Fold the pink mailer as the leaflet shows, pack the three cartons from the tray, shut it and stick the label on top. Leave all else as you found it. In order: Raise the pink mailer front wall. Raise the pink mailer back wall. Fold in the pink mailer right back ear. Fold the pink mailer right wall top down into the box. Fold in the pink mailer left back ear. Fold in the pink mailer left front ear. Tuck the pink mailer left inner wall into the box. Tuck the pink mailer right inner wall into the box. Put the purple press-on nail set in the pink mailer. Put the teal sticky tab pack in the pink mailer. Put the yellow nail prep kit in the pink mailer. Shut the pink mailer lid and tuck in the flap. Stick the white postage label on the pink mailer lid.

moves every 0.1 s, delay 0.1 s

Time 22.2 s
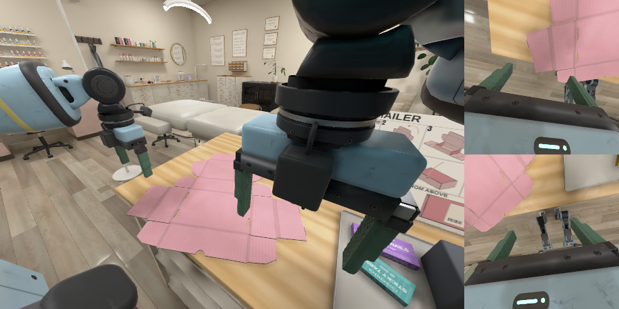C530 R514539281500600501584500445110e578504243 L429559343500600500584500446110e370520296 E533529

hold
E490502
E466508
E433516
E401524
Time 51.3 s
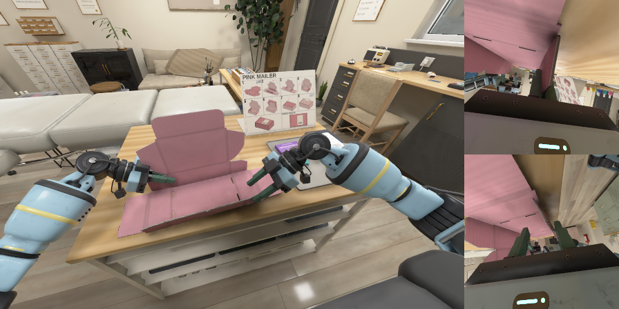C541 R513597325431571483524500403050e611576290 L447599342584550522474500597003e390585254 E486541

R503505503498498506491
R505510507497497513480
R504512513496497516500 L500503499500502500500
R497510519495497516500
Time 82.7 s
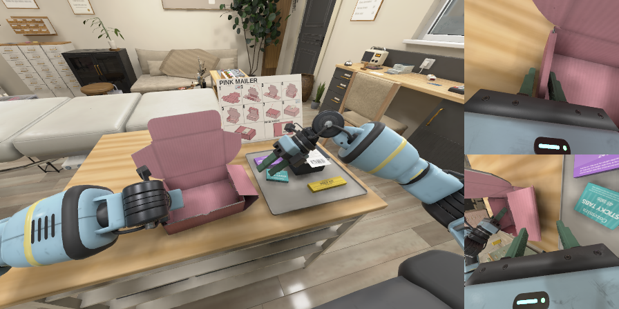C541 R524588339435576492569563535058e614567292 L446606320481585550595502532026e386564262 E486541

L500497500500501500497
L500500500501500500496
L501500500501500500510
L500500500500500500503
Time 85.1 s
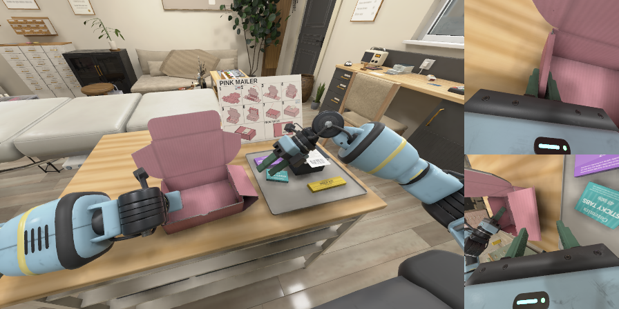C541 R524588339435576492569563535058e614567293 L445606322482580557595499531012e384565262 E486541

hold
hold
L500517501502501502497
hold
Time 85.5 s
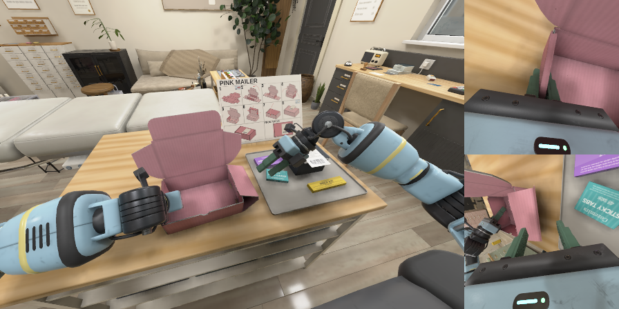C541 R524589339435576492569563535058e614567293 L445606321482581555595499532011e384565262 E486541

L500517501502501502497
hold
L500517501502500503500
hold
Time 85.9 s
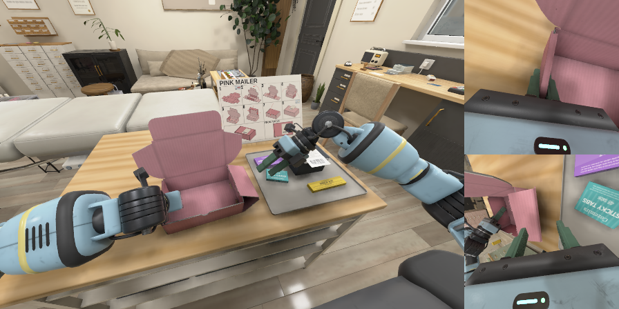C541 R524588339435576492569563535058e614567293 L445606321482581555595499531009e384565262 E486541

hold
hold
hold
L500517501502499503495
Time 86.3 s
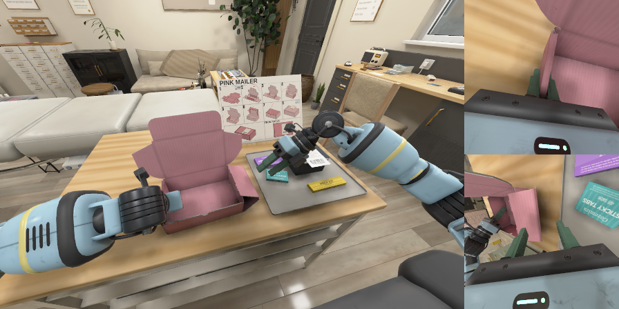C541 R524588339435576492569563535058e614567293 L445606321482581555595500531009e385565262 E486541

hold
hold
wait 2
L499517501502498504510
L498517500501497506504
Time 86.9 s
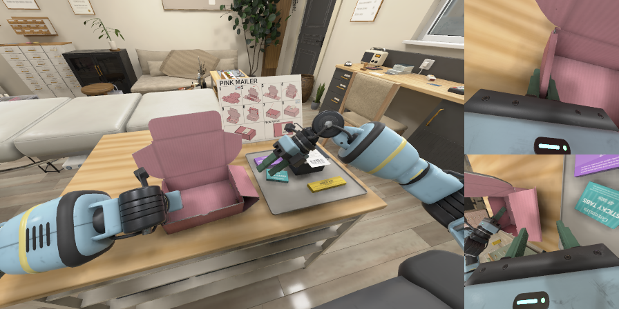C541 R524588339435576492569563535058e614567293 L445606321482581555595500532009e385565262 E486541

hold
hold
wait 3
L497516501502497506500
L497517500502495507500
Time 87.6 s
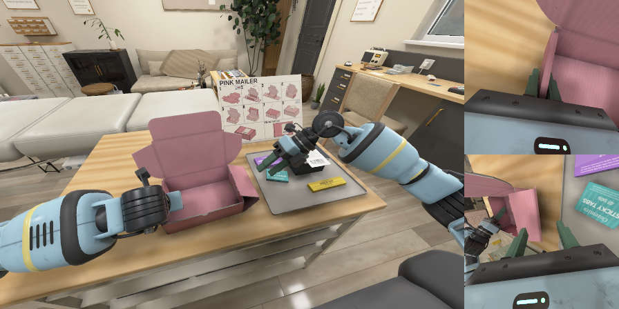C541 R524588339435576492569563535058e614567293 L445607321480582554595502532014e385565262 E486541

L496517500502495507500
L496518500502495507500e509503507
hold
hold
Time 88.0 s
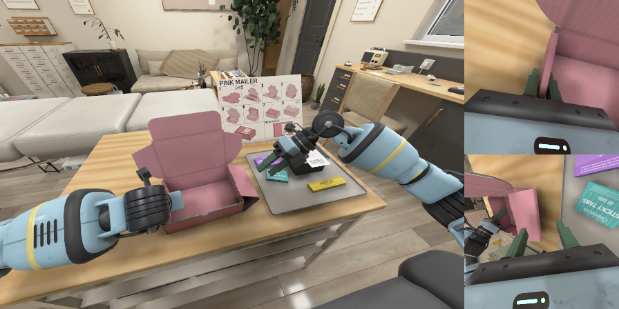C541 R524588339435576492569563535058e614567293 L445606321477582553594504534016e386564264 E486541

hold
L498515501503498503500
L499512502503500501500
L500509502504501500500
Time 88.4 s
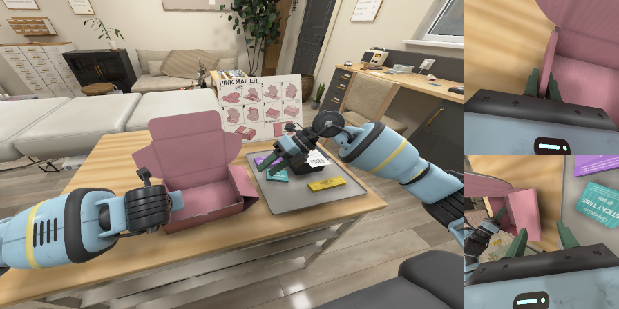C541 R524588339435576492569563535058e614567293 L445606321478582553594503533014e386563263 E486541

L499507502
L499509502504500501500
L499512501
L499515501
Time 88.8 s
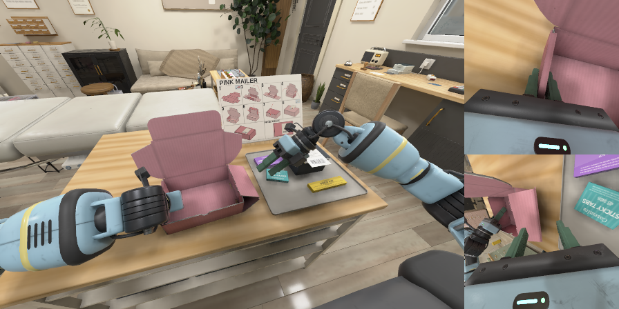C541 R524588339435576492569563535058e614567293 L446606321481581555595501532014e385563262 E486541

L498517501
L498517501
L498517501
hold
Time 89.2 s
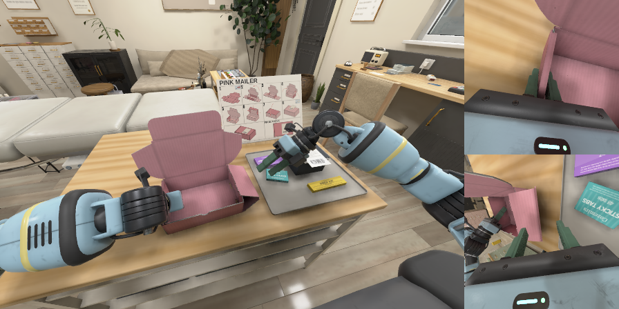C541 R524588339435576492569563535058e614567293 L446606321481582555595500532014e385563263 E486541

hold
L498510501501501501504
L499505500499501500510
L498498501499500500500
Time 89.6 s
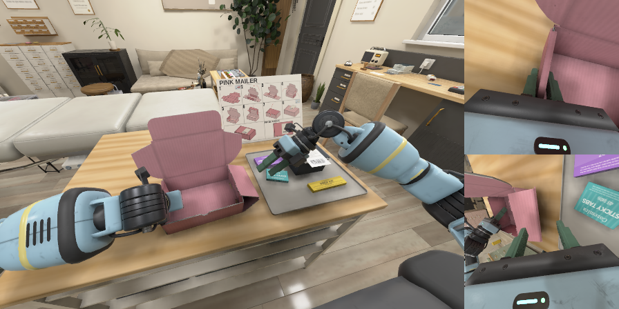C541 R524588339435576492569563535058e614567292 L446606320483583552595500531024e385563262 E486541

L499493501499500499500
L499493501499501499500
L500497500500501500500
hold
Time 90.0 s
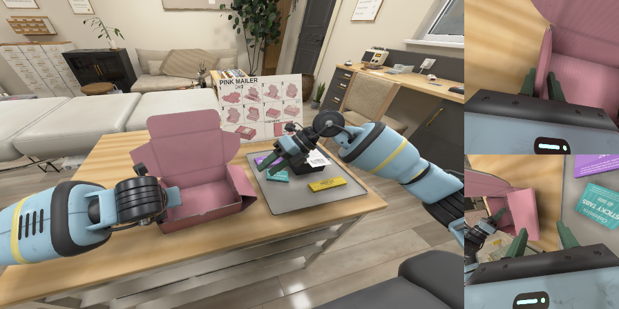C541 R524588339435576492569563535058e614566292 L446604320484585550595500531025e384561262 E486541

hold
R498496510493500505497 L500500500500500500490
R495492521486500509500
R492490529481500510500 L500501501501500501500
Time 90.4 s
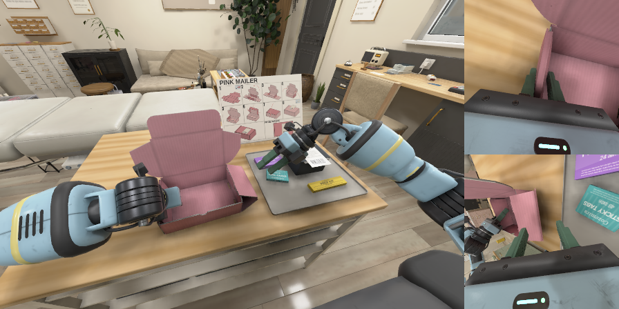C541 R523587342431572487566569531055e613567293 L446604320484585550595500531016e384561262 E486541

R489489532480500511497 L500502501503500501496
R488489533479500511500 L500502500503500501500
R485492528482501509497 L499502500503499501500
R482495523485501506500 L499502501503500501500
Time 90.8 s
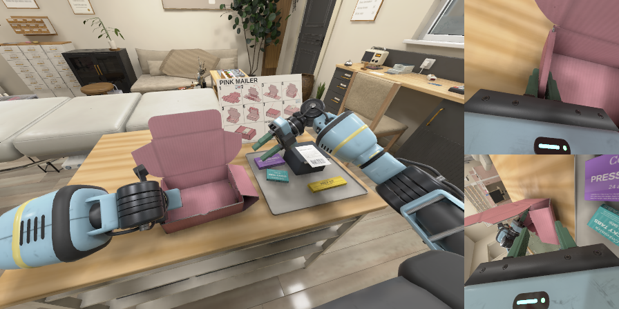C541 R519581355421553468553584507049e597569303 L446605321483583553595500531013e384562262 E486541

R481498520487502504497 L500503501503500501500
R487499513492502502500
R496501505497501500497
hold
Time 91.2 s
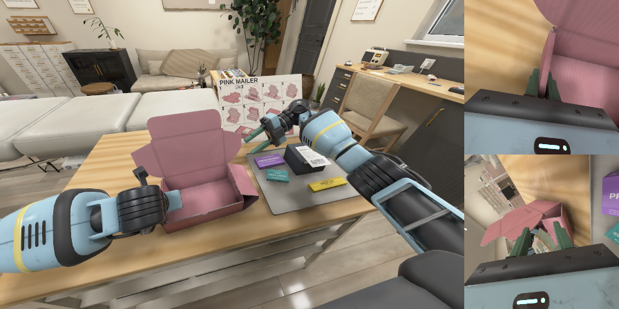C541 R513580362418543462549587493043e582566310 L446605321482581555595499531013e384562262 E486541

R500501500500500500497
hold
R500500500500500500497
hold
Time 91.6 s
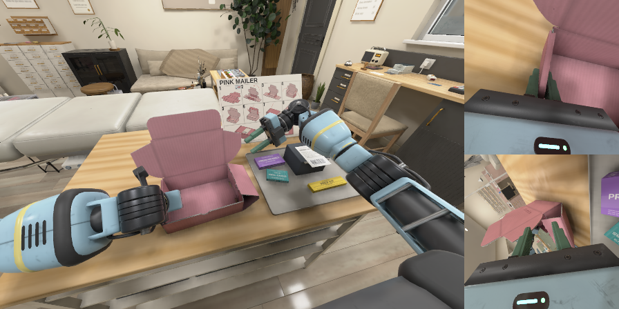C541 R513580362418543462549587493037e581566310 L446605321482581555595500531012e384563262 E486541

R500500500500500500497 L500500500500500500500
hold
R500500500500500500497
R500500500
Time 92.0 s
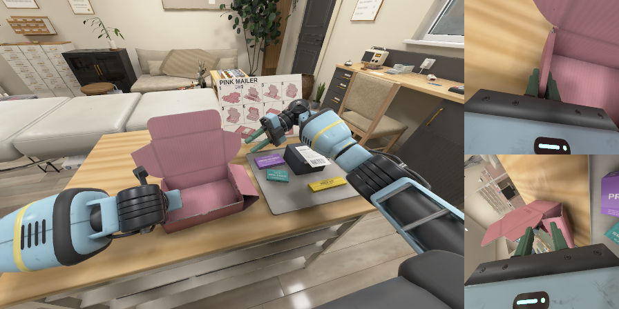C541 R513580362418543462549587493031e582566310 L446605321483582555595499531012e384562262 E486541

R500500500500500500497
hold
R500501500500500500497
hold
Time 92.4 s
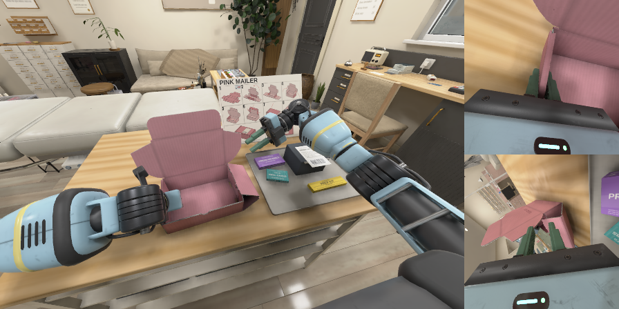C541 R513580362418543462549587493025e582566310 L446605321482582555595499531012e384562262 E486541

R500500500500500500497
hold
R500500500500500500497
hold
